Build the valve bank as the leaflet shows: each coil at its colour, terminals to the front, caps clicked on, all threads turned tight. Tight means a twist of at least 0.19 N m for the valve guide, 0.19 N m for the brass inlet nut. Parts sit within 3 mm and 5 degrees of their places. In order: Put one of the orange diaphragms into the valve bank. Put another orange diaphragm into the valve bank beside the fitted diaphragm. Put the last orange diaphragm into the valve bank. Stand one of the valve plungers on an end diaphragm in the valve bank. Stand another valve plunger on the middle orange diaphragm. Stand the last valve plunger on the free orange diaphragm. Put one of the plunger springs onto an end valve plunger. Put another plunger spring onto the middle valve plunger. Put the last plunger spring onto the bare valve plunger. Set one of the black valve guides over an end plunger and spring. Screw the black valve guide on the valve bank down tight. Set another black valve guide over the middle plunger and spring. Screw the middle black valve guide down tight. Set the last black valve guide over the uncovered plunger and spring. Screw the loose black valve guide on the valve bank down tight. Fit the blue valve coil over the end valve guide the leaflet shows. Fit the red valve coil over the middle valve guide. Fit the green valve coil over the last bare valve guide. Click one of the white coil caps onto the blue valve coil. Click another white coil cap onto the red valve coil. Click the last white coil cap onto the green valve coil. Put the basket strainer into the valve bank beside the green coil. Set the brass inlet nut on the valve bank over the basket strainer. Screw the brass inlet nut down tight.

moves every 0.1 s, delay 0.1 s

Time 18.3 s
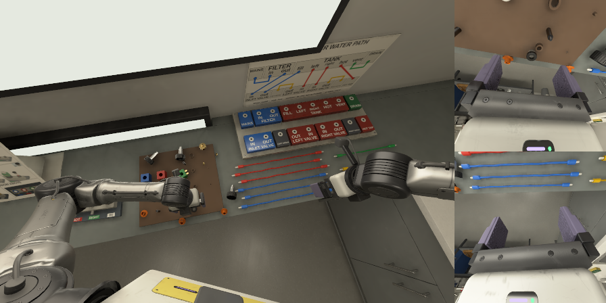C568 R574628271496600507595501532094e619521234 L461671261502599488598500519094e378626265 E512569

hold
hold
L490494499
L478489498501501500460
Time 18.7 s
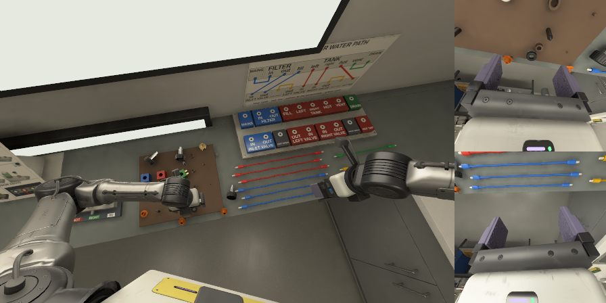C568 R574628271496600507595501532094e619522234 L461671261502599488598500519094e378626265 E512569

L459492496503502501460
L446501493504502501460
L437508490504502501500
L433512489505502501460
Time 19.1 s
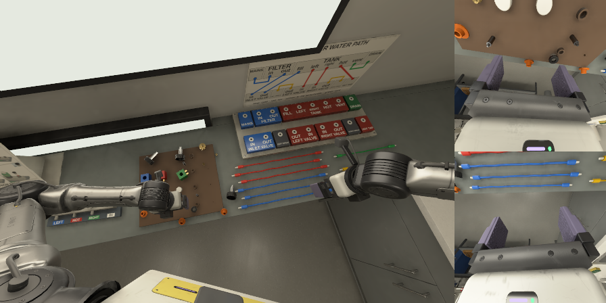C568 R574628271496600507595501532094e619522234 L443669260502600492599500517084e365615260 E512569

L434515489505503501460
L439517490504503501460
L453517493503502501467
L469515495502501500500
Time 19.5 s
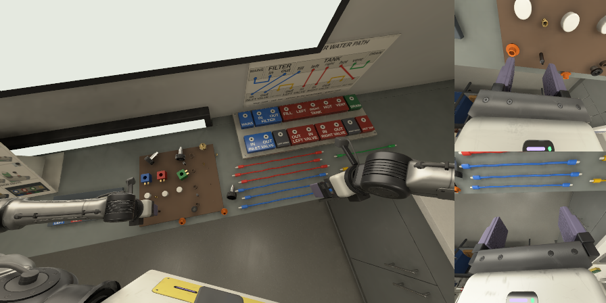C568 R574628271496600507595501532094e619522234 L420674256500600497599500513053e347592248 E512569

L484511497
L491506499501500500500
hold
hold
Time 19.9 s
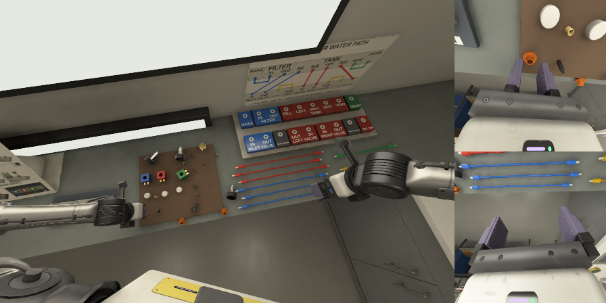C568 R574628271496600507595501532094e619522234 L411679255500600500599500512029e345585245 E512569

hold
hold
L500508500
L500515500
L501516500
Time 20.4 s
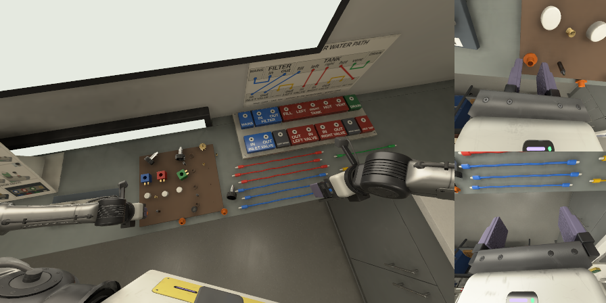C568 R574628271496600507595501532094e619522235 L411680255500600500599500512029e345586245 E512569

L501512500
L500508500
hold
hold
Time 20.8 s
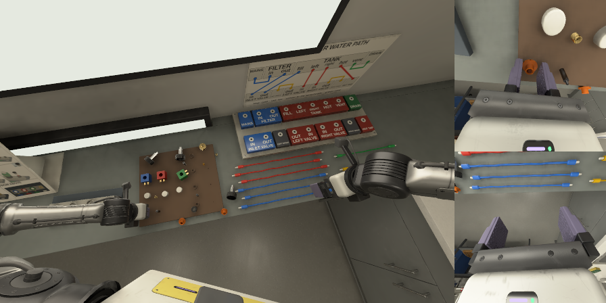C568 R574628271496600507595501532094e619522235 L411685255500600500599500512029e346590245 E512569

L499499500500500500497
hold
hold
hold
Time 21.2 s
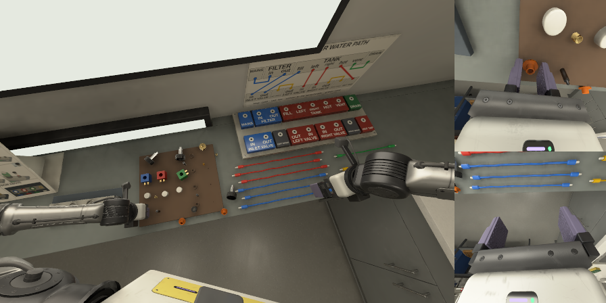C568 R574628271496600507595501532094e619522235 L411685255500600500599500512028e346590245 E512569

L500500500500500500497
hold
L500500500500500500497
hold
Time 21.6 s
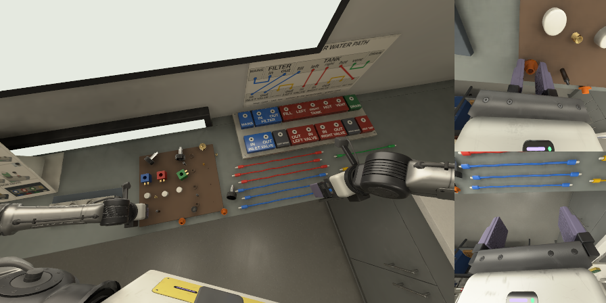C568 R574628271496600507595501532094e619522235 L411685255500600500599500512023e346590245 E512569

L500500500500500500497
hold
L500500500500500500497
hold
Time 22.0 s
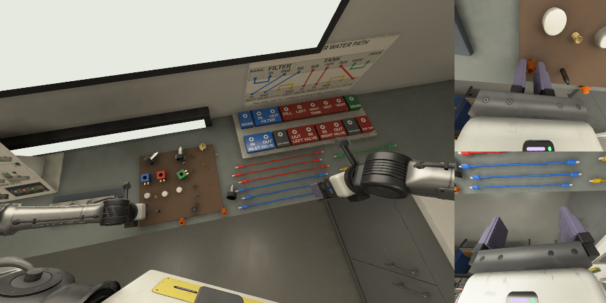C568 R574628271496600507595501532094e619522235 L411685255500600500599500512015e346590245 E512569

L500501500500500500497
hold
L500500500500500500497
hold
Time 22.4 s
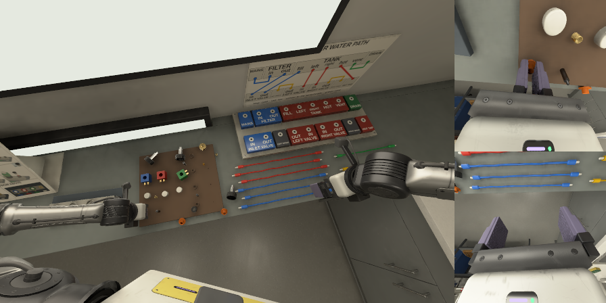C568 R574628271496600507595501532094e619522235 L411685255500600500599500512010e346590245 E512569

hold
hold
L499488500
L495476501
L478468502
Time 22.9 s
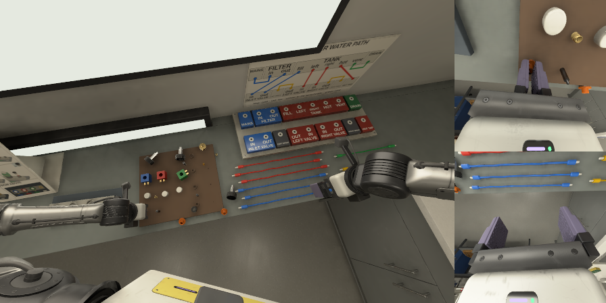C568 R574628271496600507595501532094e619522235 L411684255500600500599500512010e345589245 E512569

L460469502
L444476503
L437486503
L433494503e501451489
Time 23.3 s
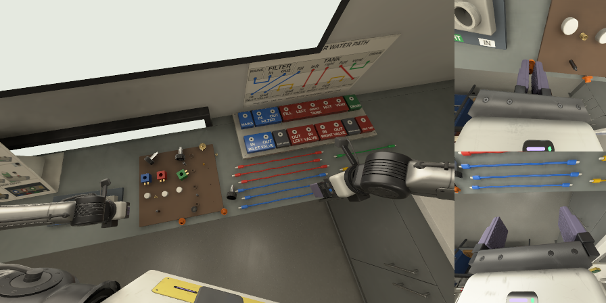C568 R573628271496600507595501532094e619522234 L396672256500600500599500512010e342566242 E512569

L431497503
L431499504
L434500503
L444500503
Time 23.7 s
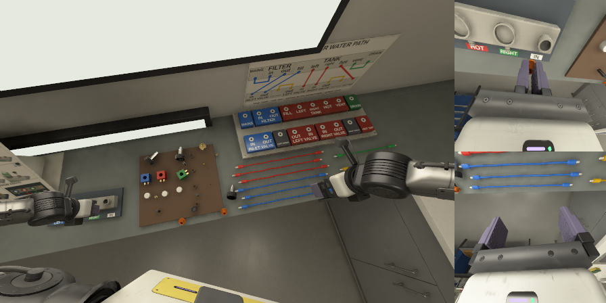C568 R574628271496600507595501532094e619522235 L368670257500600500599500512010e342548239 E512569

L456500502
L463500502
L466501502e507496521
L471501502e504500513
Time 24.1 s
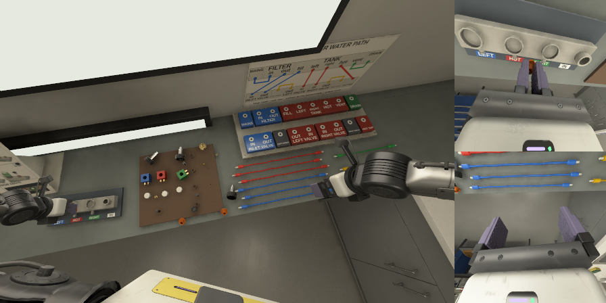C568 R574628271496600507595501532094e619522235 L348670259501600500599499512010e345543245 E512569

L476501502500500501500e498503496
L478501502e494505484
L478502501e494507484
L478502501e495507487
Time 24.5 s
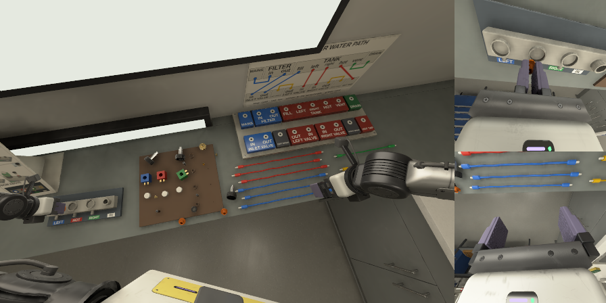C568 R574628271496600507595501532094e619522235 L337670260500600500599500512010e345544245 E512569

L478503500e496507490
L479506501
L482507501
L486505501
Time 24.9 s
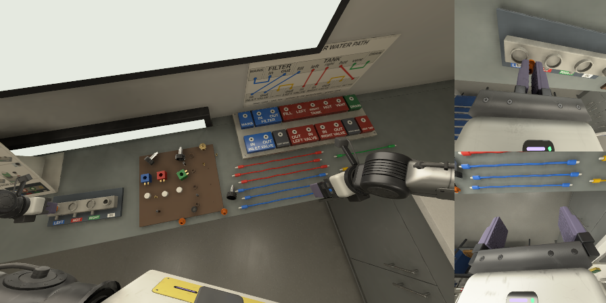C568 R574628271496600507595501532094e619522235 L328672260500600500599500512010e343548240 E512569

L491503500
L496502500
L498501500
hold
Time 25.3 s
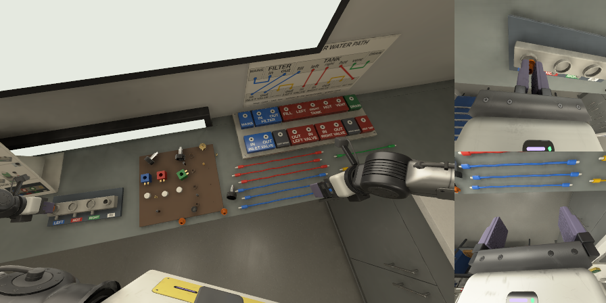C568 R574628271496600507595501532094e619522235 L324674260500600500599500512010e342551238 E512569

hold
hold
L500501499
L500503499
L500504498
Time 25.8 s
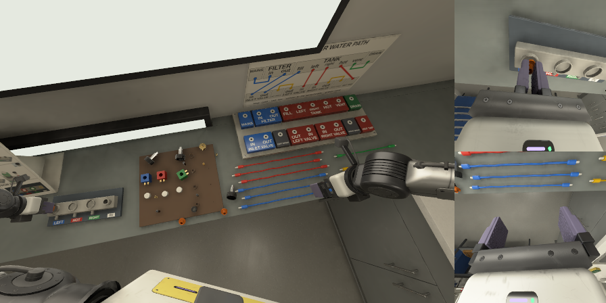C568 R574628271496600507595501532094e619522235 L324674260500600500599500512010e342551238 E512569

L500505499
L500505500
L500505500
L500504500
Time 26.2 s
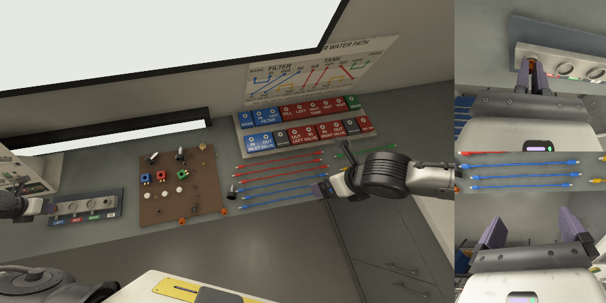C568 R574628271496600507595501532094e619522235 L324676260500600500599500512010e342553239 E512569

L500505500
L500504500
hold
hold
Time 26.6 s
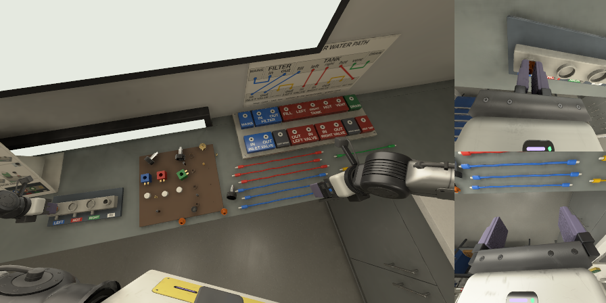C568 R574628271496600507595501532094e619522235 L324678260500600500599500512010e341554239 E512569

L500500500500500500510
hold
hold
hold
hold
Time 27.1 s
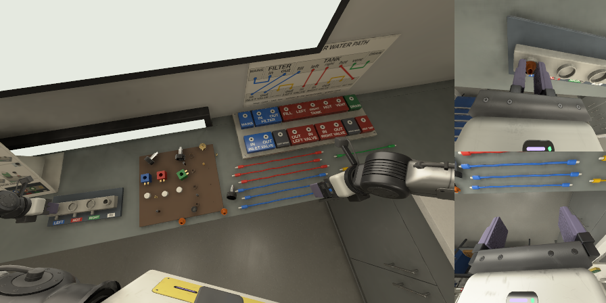C568 R574628271496600507595501532094e619522235 L324678260500600500599500512018e341554239 E512569

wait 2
Le499501495
hold
Le498502490
hold
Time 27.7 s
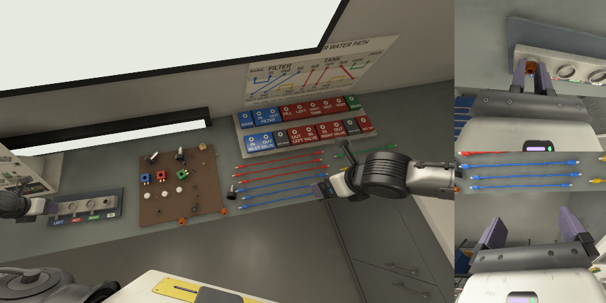C568 R574628271496600507595501532094e619522234 L324678260500600500599500512020e341555238 E512569

Le498503490
Le498503488
hold
Le498505491
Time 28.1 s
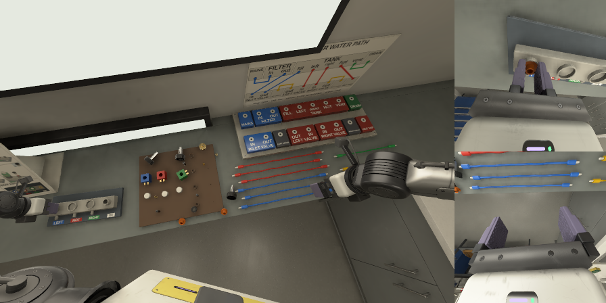C568 R574628271496600507595501532094e619521234 L324678260500600500599500512020e340556233 E512569

Le498505489
Le498505488
Le499503491
Le499504491
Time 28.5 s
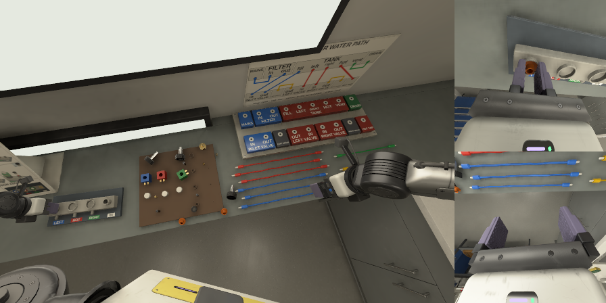C568 R574628271496600507595501532094e619521235 L324678260500600500599500512020e340557229 E512569

Le498507488
Le498508486
Le499506487
Le499508487
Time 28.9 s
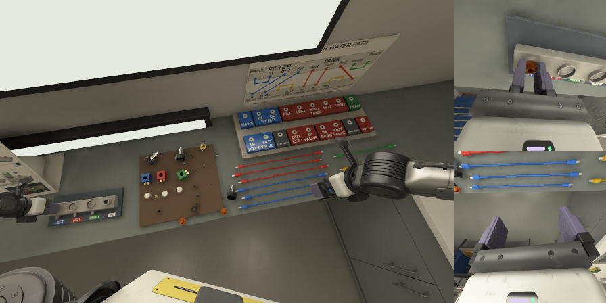C568 R574628271496600507595501532094e619522235 L324678260500600500599500512020e339560224 E512569

Le499509485
Le499510485
Le500509483
Le500511484
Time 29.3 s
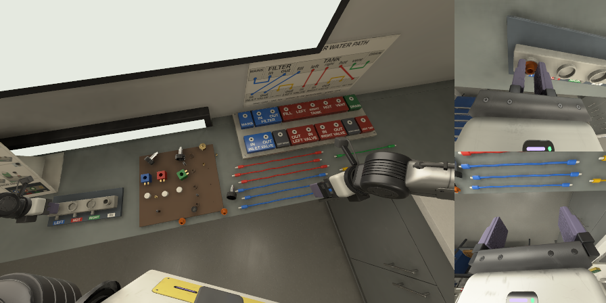C568 R574628271496600507595501532094e619522235 L324678260500600500599500512020e339563218 E512569

Re500501499 Le501513482
hold
Le501504493
hold
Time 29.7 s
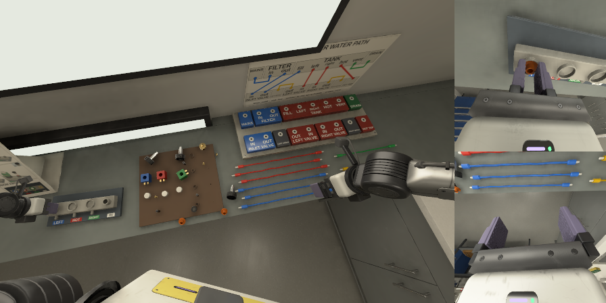C568 R574628271496600507595501532094e619521234 L324677260500600500599500512020e339566212 E512569

hold
hold
L500498500
L503489500
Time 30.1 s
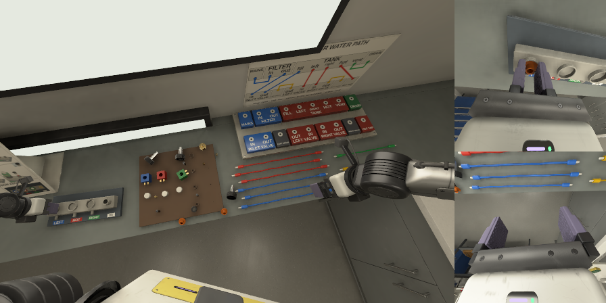C568 R574628271496600507595501532094e619521235 L324678260500600500599500512020e339567211 E512569

L509479499499501500500
L527475498497510500500
L547479496494520500500e502488488
L561488495492526500500
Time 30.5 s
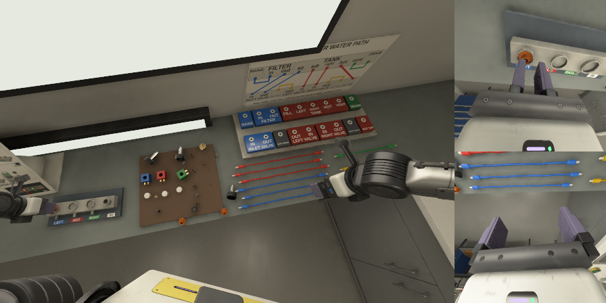C568 R573628271496600507595501532094e619521235 L329671259499600498600501507020e340563207 E512569

L567496494492529501510
L568501495492531502500e497500526
L569503495492531503500e497507536
L568504495492531504500e499511550
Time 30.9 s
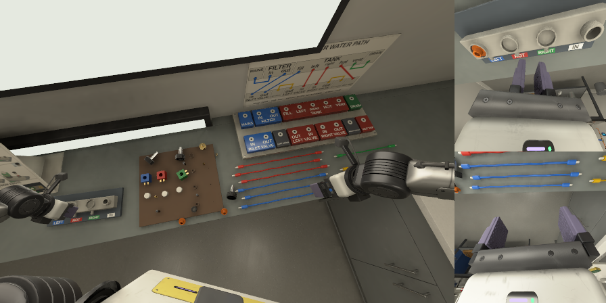C568 R574628271496600507595501532094e619521234 L351667257496599490596501473020e339561211 E512569

L567504495493530505500e501516562
L567504496493530506500e507525572
L568505496494530506500e515535578
L568505496495531507500e527546583
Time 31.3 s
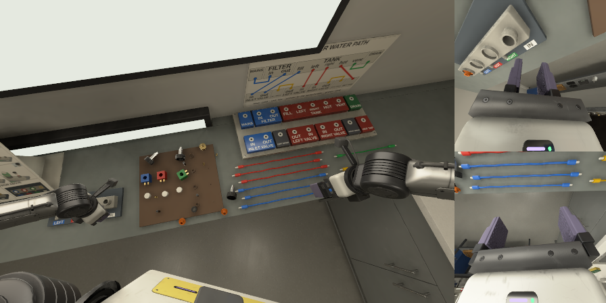C568 R573628271496600507595501532094e619521235 L383669254480597483572503430030e340567235 E512569

L566504496496531507500e540553581
L566504497496530507500e552559576
L565504498497529508500e566561571
L565504498498529508500e579559564
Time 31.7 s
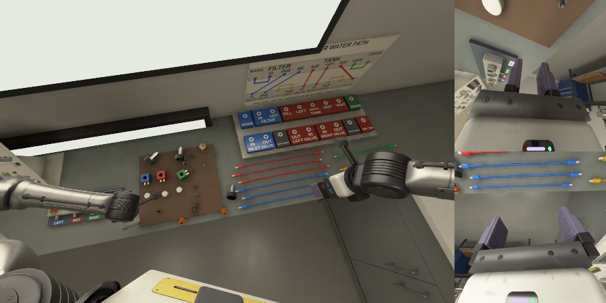C568 R573628271496600507595501532094e619521235 L410671253464593490535503406030e356588267 E512569

L566504498499529508500
L566504498500530508500
L568504498501530508500
L569503499502531508500e604531521
